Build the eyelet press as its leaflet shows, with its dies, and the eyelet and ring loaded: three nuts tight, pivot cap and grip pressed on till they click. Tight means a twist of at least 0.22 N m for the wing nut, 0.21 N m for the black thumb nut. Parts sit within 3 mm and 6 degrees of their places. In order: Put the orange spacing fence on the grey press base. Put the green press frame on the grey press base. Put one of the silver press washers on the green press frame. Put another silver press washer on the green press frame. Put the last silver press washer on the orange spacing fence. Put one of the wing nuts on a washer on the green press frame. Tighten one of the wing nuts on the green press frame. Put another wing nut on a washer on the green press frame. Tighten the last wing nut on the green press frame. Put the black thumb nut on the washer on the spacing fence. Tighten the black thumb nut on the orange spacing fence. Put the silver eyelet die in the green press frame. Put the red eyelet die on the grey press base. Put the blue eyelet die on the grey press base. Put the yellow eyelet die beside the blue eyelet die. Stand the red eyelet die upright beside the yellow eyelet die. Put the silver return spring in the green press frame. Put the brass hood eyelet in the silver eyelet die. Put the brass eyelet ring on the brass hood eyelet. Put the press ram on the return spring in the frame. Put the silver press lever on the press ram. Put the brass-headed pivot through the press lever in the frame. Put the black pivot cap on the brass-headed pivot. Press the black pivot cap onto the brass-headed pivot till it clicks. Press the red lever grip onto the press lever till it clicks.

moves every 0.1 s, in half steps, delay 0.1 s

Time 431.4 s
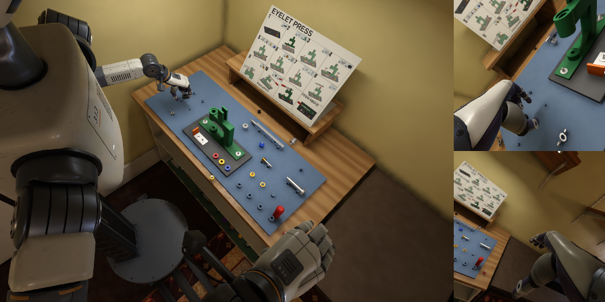C559 R532621267527594521574466557096t515488623i521606624m504606625r487607622l472604602e449622192 L456719448501600502405501468021t515478624i515427626m506457575r490460566l478461560e359667406

hold
hold
L500500500
hold
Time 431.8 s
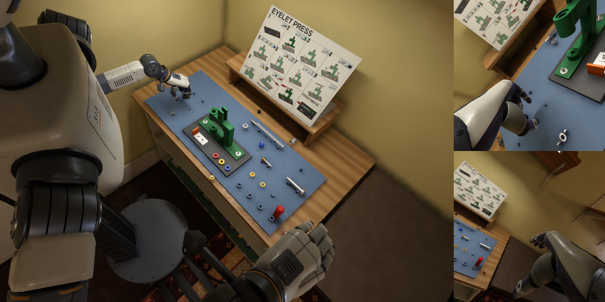C559 R532621267527594521574466557096t515488623i521606624m504606625r487607622l472604602e449622192 L456719448500600502405501468021t515478624i515427626m506457575r490460566l478461560e363671399

hold
L486500545500496500500
L472502592501492502500
L464502624501490502500
